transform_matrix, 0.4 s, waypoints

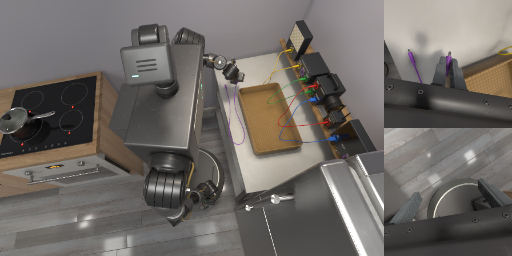R 120 -251 620, -27 -40 -88, -96 11 24, 110. L 308 528 887, 28 42 -86, 95 -27 17, 9. Base. Camera 198 -327 1968, -13 41 -90, 99 11 -9
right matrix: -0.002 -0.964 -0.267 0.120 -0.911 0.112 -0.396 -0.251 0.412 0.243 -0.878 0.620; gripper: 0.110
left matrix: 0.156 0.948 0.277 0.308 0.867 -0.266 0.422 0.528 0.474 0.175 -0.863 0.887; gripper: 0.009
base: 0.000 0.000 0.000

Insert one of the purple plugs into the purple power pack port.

right matrix: -0.002 -0.964 -0.267 0.121 -0.911 0.112 -0.396 -0.251 0.412 0.243 -0.878 0.621
left matrix: 0.393 0.694 0.603 0.368 0.778 -0.601 0.184 0.492 0.490 0.397 -0.776 0.944; gripper: 0.000
